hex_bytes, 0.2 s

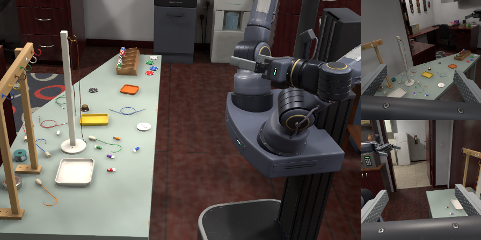R 40 472 1664, -7 7 -100, -100 -3 7, 110. L 190 478 1083, -75 10 66, 66 24 71, 110. Camera 924, 2 52 85, 100 -5 0

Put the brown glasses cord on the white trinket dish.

800800800800800800000800800800800800800000
